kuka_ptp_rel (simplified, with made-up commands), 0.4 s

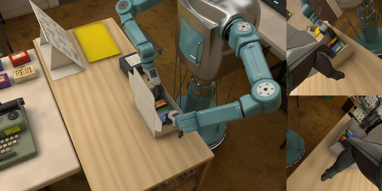R joints 77 19 -99 106 64 -55 2, 358 24 790, 0 -19 -98, 3 98 -19, 96, tips 15 -13 123, 22 105 125, 4 106 126. L joints 91 72 -106 98 -55 57 95, 412 325 846, 0 0 -100, 3 100 0, 70, tips 15 -4 125, 21 -89 125, 4 -89 125. Torso joints 276. Base. Camera 854 893 1899, -29 -58 -76, -89 45 -1

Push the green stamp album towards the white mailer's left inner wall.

R: PTP_REL {A1 -0.02, A2 -2.45, A3 0.45, A4 -2.99, A5 0.93, A6 -0.08, A7 -0.81}
R: SET_middle({middle_x 0.3, middle_y 1.2, middle_z -0.6})
L: PTP_REL {A1 -0.02, A2 -0.03, A3 0.00, A4 -0.07, A5 0.04, A6 0.01, A7 -0.06}
L: GRIP(69.9)
L: SET_index({index_x 0.1, index_y -1.0, index_z 0.9})
